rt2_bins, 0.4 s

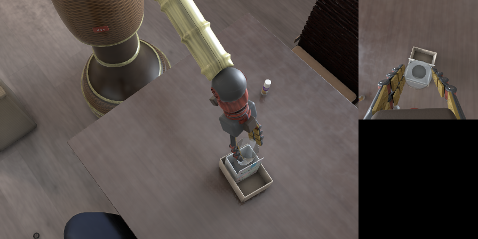R 824 440 229, 26 22 -94, 63 -77 -1, 63. Camera 1170 235 1271, -41 2 -91, 13 99 -4

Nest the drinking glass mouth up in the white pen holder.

0 129 128 92 128 128 128 152
